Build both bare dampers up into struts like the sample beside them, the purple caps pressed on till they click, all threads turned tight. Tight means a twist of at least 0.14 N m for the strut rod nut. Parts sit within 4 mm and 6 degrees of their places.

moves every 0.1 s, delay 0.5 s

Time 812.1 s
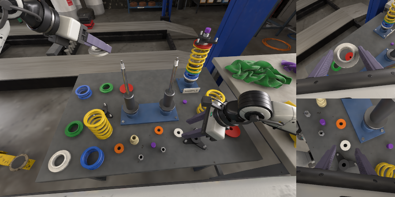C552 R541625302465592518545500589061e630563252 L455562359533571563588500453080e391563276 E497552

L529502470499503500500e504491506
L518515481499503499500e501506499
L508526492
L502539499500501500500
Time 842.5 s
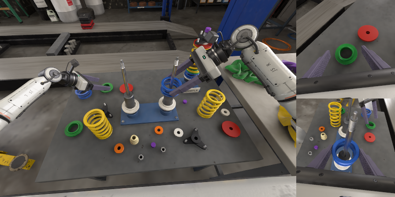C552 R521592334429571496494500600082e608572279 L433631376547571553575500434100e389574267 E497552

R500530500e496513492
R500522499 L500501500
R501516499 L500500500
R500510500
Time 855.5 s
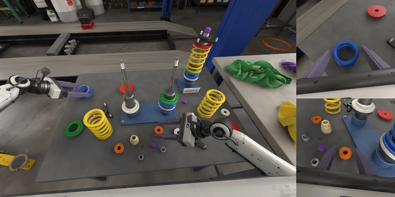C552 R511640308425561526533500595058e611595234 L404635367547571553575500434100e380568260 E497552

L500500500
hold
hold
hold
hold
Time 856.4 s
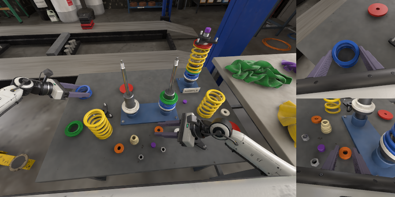C552 R511640308425562526533500594041e611595234 L404637368547571553575500434082e381569260 E497552

R502451502501499500500 L516454493
R503447502 L521452490
R503446503500499500500 L524453488
R504446504499498500500 L526454488e490479492
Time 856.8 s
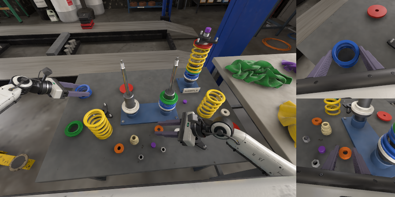C552 R511636308426562526533500594041e612595235 L405634368547571553575500434082e380568259 E497552

R504445505 L527455488e492480494
R505446505500499501500 L528456487
R505446505 L529456486
R504446506 L528455487
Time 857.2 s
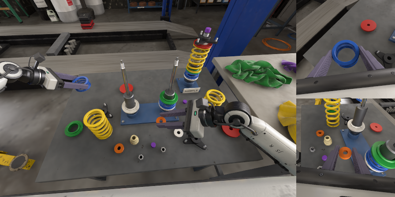C552 R512615309426562526532499595041e616590240 L412615364546571553575500434082e373560255 E497552

R503446506 L528456487500501500500
R503446507 L528456487
R503446510500501500500e491479536 L529455487
R504449517e487478536 L529456486
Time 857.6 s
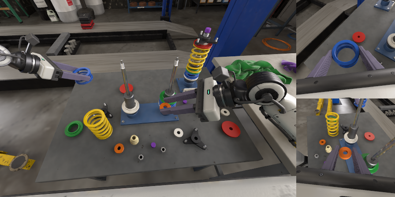C552 R514591311425562524531500595041e618584252 L424595359546571553575500434082e370552252 E497552

R506454524500502500500 L530458485
R509468534 L531459485
R511483541 L533462484
R510498536 L537466483
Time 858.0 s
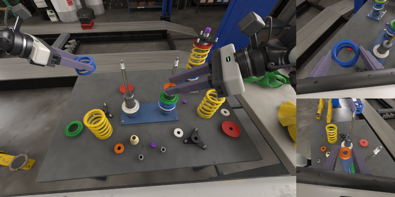C552 R516567314425562524531500595041e616575266 L436576353546571553575501434082e369547253 E497552

R507507524 L540469482e513483520
R503507512 L543476480
L544484479
R500501500501500500500 L541495481500500499500
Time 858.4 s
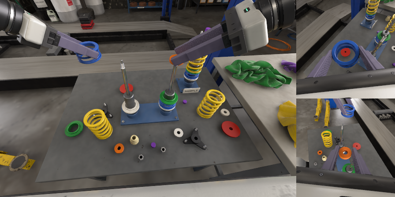C552 R519550326426562525532501595041e611565280 L450558346547571553575501434082e372541259 E497552

L535504483
L522516490
L509527496
L501539499
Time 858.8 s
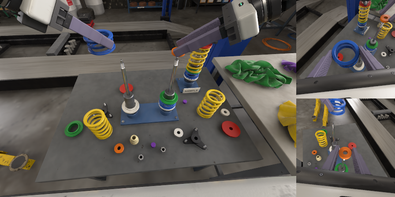C552 R522551335426562525533500595041e609565282 L468546338546571553575501433082e378534268 E497552

L499547500
L500551500
L500552500e495522491
L500551499e496521491
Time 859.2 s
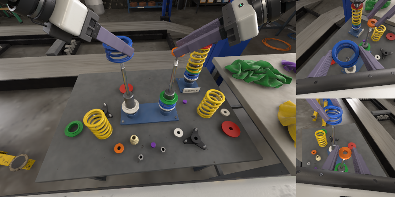C552 R522552335426562526532500595041e609565282 L480550332547571553575500434082e384533275 E497552

L499548499e497522491
L499539499e499518493
L500527500e498511495
L500513500
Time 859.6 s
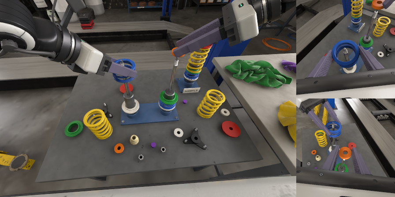C552 R522552335426562526532500595041e609565282 L480571332547571553575500433082e381543272 E497552

hold
hold
R500507500 L499510500
R500514500 L499522500
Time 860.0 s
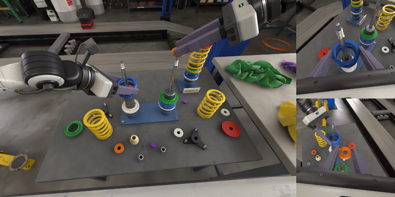C552 R522552335426562526532500595041e609565282 L480590332547571553575500433082e380552268 E497552

R500517501 L499533499
R500516501 L499538499
R500517500 L500534500
R500518499 L500526500
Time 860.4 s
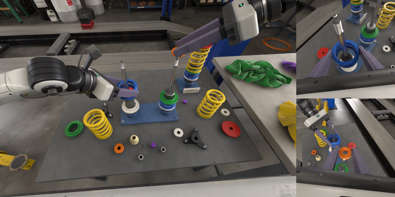C552 R522552335426562526532500595041e609565282 L480592332547571553575500433082e380553268 E497552

R501521499 L500518500
R501526500 L500513499
R500536500 L500507499e500500500
R500543500
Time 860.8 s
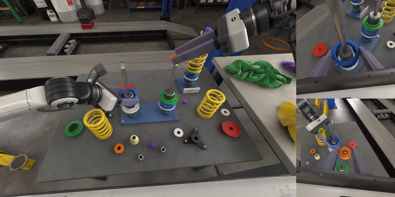C552 R521559335426562526532500595041e610568279 L480607332547571553575500433082e380559265 E497552

R500546500
R500544500e499519480
R500537500
R500528500
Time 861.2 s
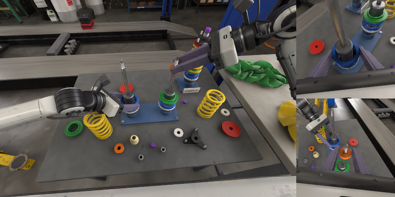C552 R522570335426562526532500595041e612573274 L480615332547571553575500433082e380564264 E497552

R500520500
R500514500
R500507500
hold
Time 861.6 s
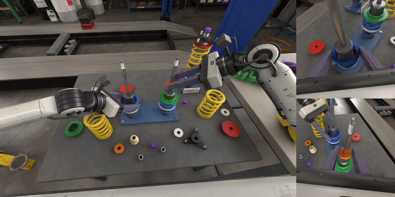C552 R521589335425561526532500595041e613581265 L480615332547571553575500433082e380563264 E497552

hold
R500501499500500500517 L500500500500500500518
hold
L500500500
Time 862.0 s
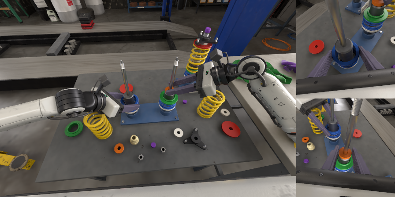C552 R522597335426562526532500595041e612584261 L480615332547571553575500434082e380563264 E497552

hold
hold
R500499501
R507496500499501500500 L497496497500501500500
R518491498499503499500 L491488491500502500500
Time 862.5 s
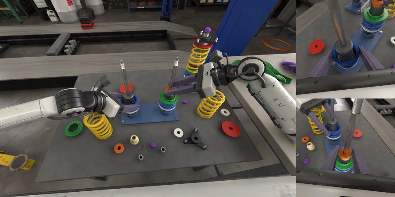C552 R522598335425561526532500595051e612585261 L480615332547571553575500434082e380563264 E497552

R532490500499505497500 L482479485500505501500
R545493505499507495500 L474473481499509501500
R553497511498509494500 L470474484498511502500
R555501514497511494500 L469479489498512503500
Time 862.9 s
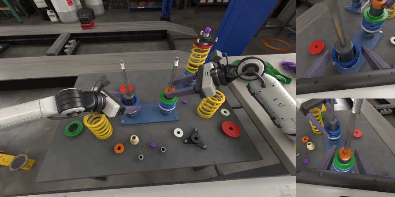C552 R522597335425562526533500595058e612585261 L480615332547571553575500433100e380563264 E497552

R556503516496511494500 L469485494497512503500
R556503517496510493500e510486495 L468488499497512502500
R556503517496510493500 L466491503498513502500
R555504517495511493500 L462494506498514503500
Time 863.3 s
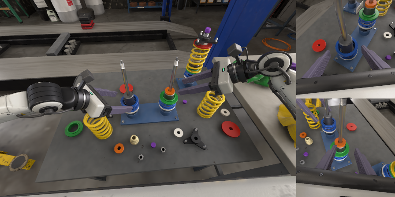C552 R538594336431566531541500591058e619579257 L471605325551572548568500427100e373555257 E497552

R555505516494512492500 L458498508499514503500
R556508514494512492500 L455503509499514502500
R554515510494512493500 L453509506499514502500
R550525507495513494500 L454516501500515501500
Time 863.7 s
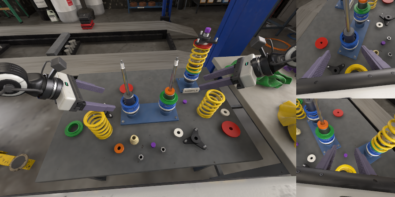C552 R562595343443574537555500584058e626571252 L457599323556575535554500416100e367546247 E497552

R541535504496514495500 L457523495501514499500
R530543502497513496500 L461529488501513498500
R518542501498510498500 L465533482501512498500
R507534502498506499500e495513498 L470536477501512497500
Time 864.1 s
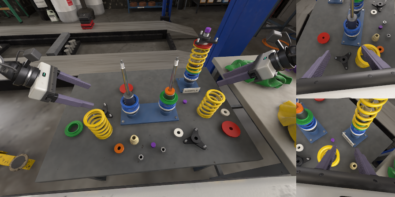C552 R587598349458582539569500573058e628565253 L438599327559578522535500406100e366545244 E497552

R502522502499503499500e495511501 L474537475500511497500
L478537475500511496500
R500501500 L484532478500509497500e502507504
L491526484500507498500
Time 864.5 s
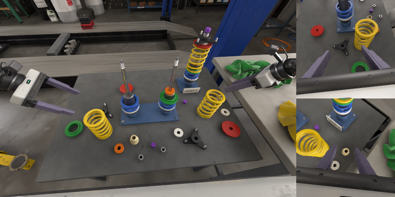C552 R603614351471587540581500559058e630565250 L420609324564576510515500401100e366548244 E497552

R500500500 L497516491500505499500
L500508496
hold
hold
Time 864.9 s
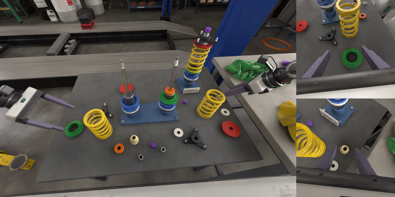C552 R604621351473587541583500555058e628569249 L409625313570572499499500400100e366552242 E497552

hold
R500500500500500500491
hold
hold
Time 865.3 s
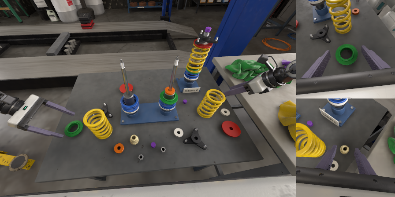C552 R604621351473587541583500555058e628569249 L407631309571570495493500400100e367554244 E497552

hold
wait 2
R499505501 L502505500
R498514503 L506513499
R496522505 L509519499
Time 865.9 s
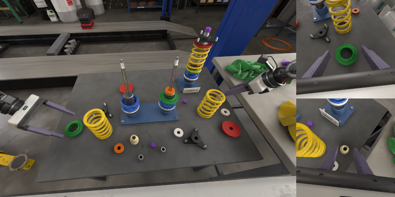C552 R604621351473587541583500555049e628569249 L407630309571571495493500400100e367554244 E497552

R496525506 L509519500
R497525506 L506514500
R497524505
R497522505 L500501500
R497519504
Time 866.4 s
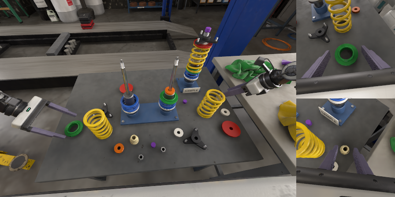C552 R603625352473587540583500555049e627570250 L409634309571571495493500400100e368555245 E497552

R498513503
hold
hold
hold
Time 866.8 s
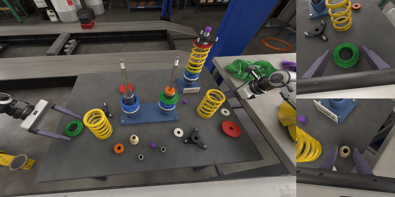C552 R602636355473587540583500555049e624575252 L411639309571571495493500400100e369557246 E497552

R500500500500500500468 L500500500500500500474
hold
hold
hold
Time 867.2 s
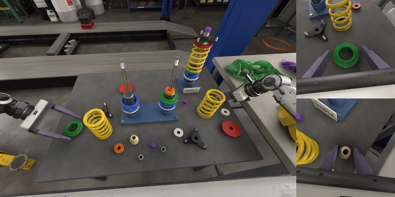C552 R601640356473587541583500555049e622577253 L411639309571571495493500400100e369557246 E497552

hold
hold
R500493500 L501493500
R499480500 L502480501
R497465500500498500500 L503465503
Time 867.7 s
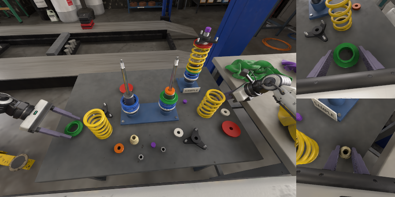C552 R601640356473587541583500555036e622577253 L411639309571571495493500400083e369557246 E497552

R495453499500497500500 L506454505
R491447499500496500500 L510449507
R488446498499495500500 L514447509
R483447496499494500500e501488510 L517448510
R478449493500494500500 L520449511
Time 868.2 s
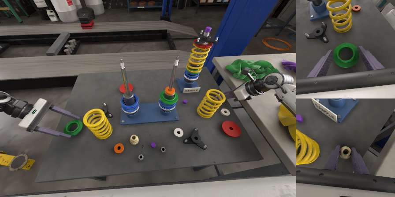C552 R601637356473587541583500555036e623576253 L412635309570571495493500400083e368556245 E497552

R474453490500494501500 L522450511
R470455488500493501500 L524451511
R467458486500493500500 L525452511
R464460484499494500500 L526452511e505489516
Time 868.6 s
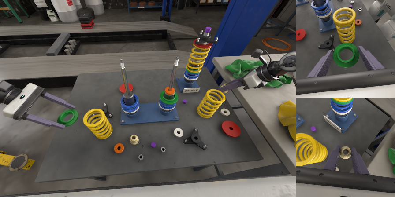C552 R597615355471588539580500560036e626568256 L416614312570571495493500400083e366549243 E497552

R462463483499494501500 L528453510
R460465484500494501500 L530454509
R458466485500494500500 L532455508500499500500
R457466486500495500500e488485525 L534457509
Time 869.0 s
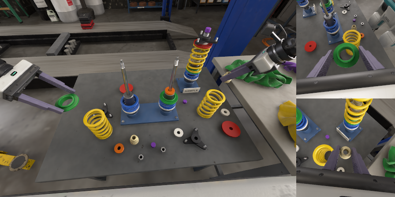C552 R586594351468587536574500567036e626564260 L425592317570571495493500400083e367545246 E497552

R456467487500495501500e491475523 L537461509
R456468489500496501500e490471523 L541464509
R455468492500496501500e485471525 L545470509
R453469494500496501500e479471527 L549478509
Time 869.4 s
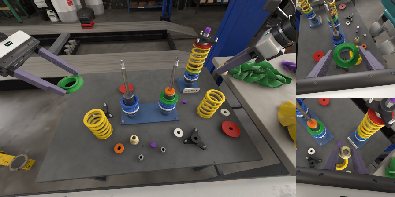C552 R570577344465588533568500573036e623561268 L437572321570571495493500400083e370541255 E497552

R452472495500497501500e476470526 L549487509
R452476496500497501500e474474524 L547496509501501499500
R459485498500497501500e475484520 L537506507
R471500499500497501500e482499512 L523517504
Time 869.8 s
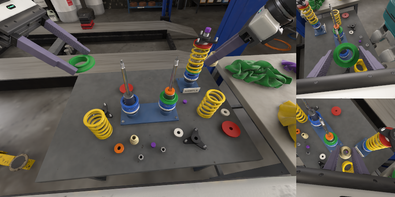C552 R550562338463588530563499578036e618551279 L453554325570571495494499400083e376535266 E497552

R484507499 L510529502
R494505499 L503541501
L500550500e493519494
L499554500
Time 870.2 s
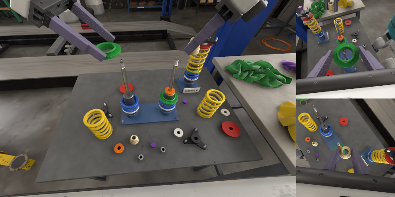C552 R530550336461588528559500581036e607539290 L475548329570571495493500400083e387531278 E497552

L499555500
L500554500
L499546500
L499535500
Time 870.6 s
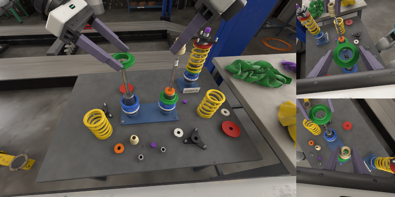C552 R521551336460588527557500582036e602539294 L481560330570571495493500400083e388537279 E497552

L500521500
L500509500
hold
hold
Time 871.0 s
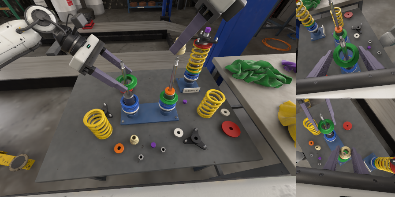C552 R521551336460588527557500582036e602539294 L481584330571571495492500400083e386547277 E497552

R500508500 L500504500
R501516500 L500508500
R501519500500499500500 L500510500
R500517500 L500511500
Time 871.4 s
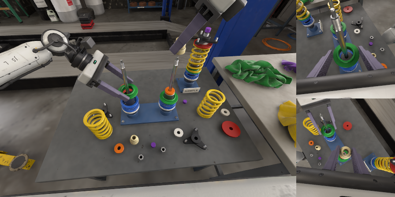C552 R521551336460588527557500582036e602539294 L481594330571571495493500400083e386551276 E497552

R500517500 L500513500
R500517500 L500515500
R500519500 L500517500
R500523500 L499517500
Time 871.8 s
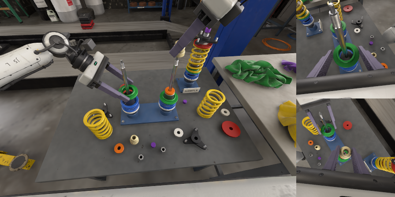C552 R522554336460588527557500582036e603541293 L481596330570571495493500400083e386552275 E497552

R500532500 L499514500
R500540500 L500511500
R500544500 L501507500
R500544500
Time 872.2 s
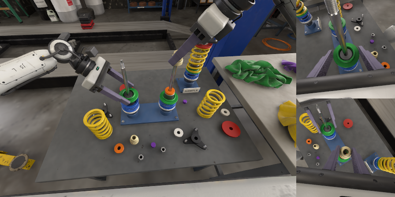C552 R522562336460588527556500583036e605545291 L481602330571571495493500400083e386554275 E497552

R500538500 L500500500
R501529500
R500520500
R500514500
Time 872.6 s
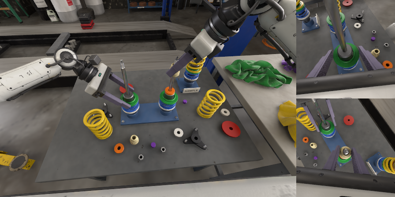C552 R522576336460588527556500583036e608552288 L481608330570571495493500400083e387557275 E497552

R500507500
hold
hold
R500501500500500499540
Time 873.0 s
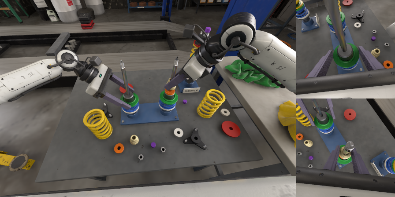C552 R522592336460587527556500583036e610559283 L481609330571571495493500400083e387557275 E497552

R500501500500500499540
R500501500500500500540
R500501500500500500540
R500500500500500500540
R500500499500500500532
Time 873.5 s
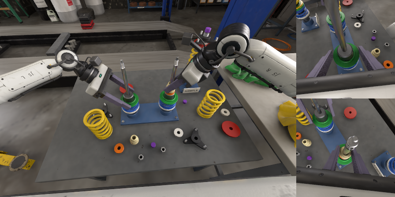C552 R522596336459587527556500583036e611561282 L481609330570571495493500400083e387557275 E497552

hold
R500500500
hold
hold
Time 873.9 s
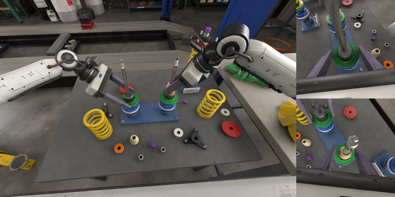C552 R522596336460587527556500583070e611561282 L481609330570571495493500400083e387557275 E497552

R506497497
R516494493500499499500
R530495490499498499500
R543500490499497499500
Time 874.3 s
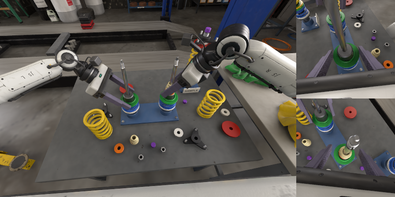C552 R522596336460587527556500583097e611561282 L481609330570571495493500400083e387557275 E497552

R551505495499496498500
R554506502499496498500
R554506506498496498500
R554506507498496498500
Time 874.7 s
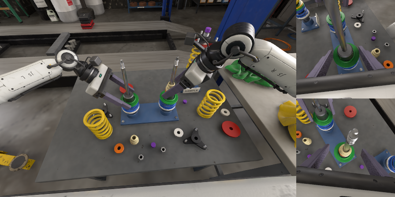C552 R525595334460588527556500583102e613560280 L481609330571571495493500400083e387557275 E497552

R553506506499497498500
R552507503500497498500
R544509501
R530512500499498499500
